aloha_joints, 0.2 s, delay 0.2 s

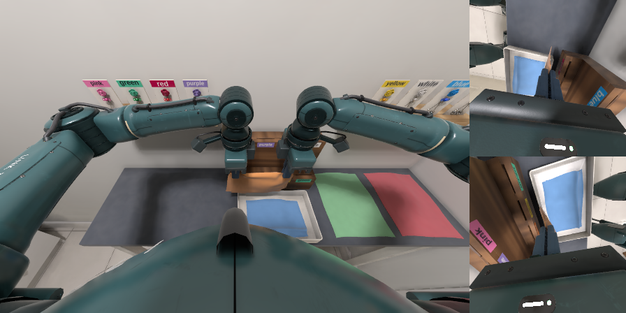R joints 78 44 -77 121 85 -98 -14, 375 -149 179, 0 0 -100, -100 2 0, 2. L joints 80 16 -81 107 82 -99 -1, 374 -2 180, 1 0 -100, 100 0 1, 2. Torso joints 378. Base. Head 0 48. Camera 108 0 544, 67 0 -74, 0 -100 0
[1.404, 0.276, -1.416, 1.862, 1.437, -1.721, -0.010, 0.02, 1.360, 0.776, -1.352, 2.116, 1.475, -1.704, -0.237, 0.02, 0.378, 0.000, 0.000, 0.000, 0.000, 0.836]

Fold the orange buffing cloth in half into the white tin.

[1.400, 0.129, -1.436, 1.723, 1.407, -1.706, -0.001, 0.00, 1.332, 0.922, -1.338, 2.132, 1.468, -1.681, -0.366, 0.00, 0.378, 0.000, 0.000, 0.000, -0.001, 0.833]
